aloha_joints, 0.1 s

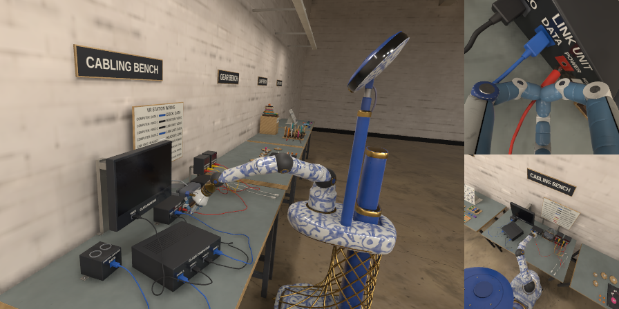R joints -56 66 -50 71 46 27 74, 716 291 41, 61 0 -79, 30 -93 23, 0, tips 0 -8 133, 6 3 130, -7 7 134. Torso joints 528. Base. Camera 97 1527 702, 30 -92 -24, -95 -32 6
[-0.974, 1.146, -0.866, 1.240, 0.807, 0.474, 1.290, 0.00, 0.000, -0.008, 0.133, 0.006, 0.003, 0.130, -0.007, 0.007, 0.134, 0.528, 0.000, 0.000, 0.000]

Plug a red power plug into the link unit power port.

[-0.960, 1.164, -0.876, 1.200, 0.804, 0.505, 1.313, 0.07, 0.000, 0.009, 0.119, -0.012, -0.007, 0.113, 0.015, -0.009, 0.111, 0.528, 0.000, 0.000, 0.000]
